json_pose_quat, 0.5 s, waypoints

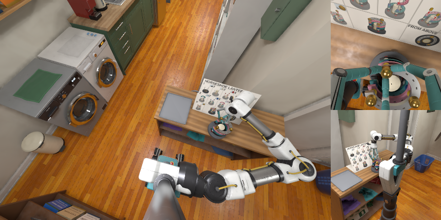R 478 -325 148, 0 0 -100, -38 -93 0, 20, tips 0 -15 199, 15 8 199, -14 7 199. Base. Camera 59 5 1011, 40 11 -91, 25 -97 -1
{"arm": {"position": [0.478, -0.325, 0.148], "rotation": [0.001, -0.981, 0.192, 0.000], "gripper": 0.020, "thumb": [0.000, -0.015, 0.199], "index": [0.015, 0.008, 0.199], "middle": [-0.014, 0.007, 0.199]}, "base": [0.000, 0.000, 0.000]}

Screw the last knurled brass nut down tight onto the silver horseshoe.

{"arm": {"rotation": [0.002, -0.988, -0.153, 0.001], "gripper": 0.027, "thumb": [0.000, -0.019, 0.199], "index": [0.018, 0.010, 0.199], "middle": [-0.018, 0.009, 0.199]}}
